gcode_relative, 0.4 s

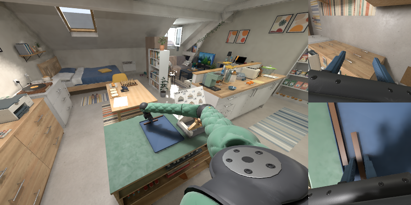R 790 -498 881, -6 -33 -94, -99 17 0, 23. L 597 391 1098, 57 -9 -82, -77 28 -57, 70. Base. Camera 134 -52 1609, 68 -50 -53, -59 -81 0

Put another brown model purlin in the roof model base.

T1 G91 G1 X-0.1 Y0.2 Z-0.4 A-0.2 B-0.1 C-0.3 S3.1
